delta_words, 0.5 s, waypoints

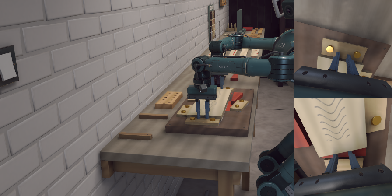R 329 467 1798, 2 100 2, -95 1 31, 32. L 192 469 1380, 0 100 -2, -95 0 30, 22. Base. Camera 523, -2 27 96, 100 6 0

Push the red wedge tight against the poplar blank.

R right 3 up 3 away 4 tipnear 1 tipleft 1 close 1 L left 2 up 2 near 5 tipaway 1 open 1
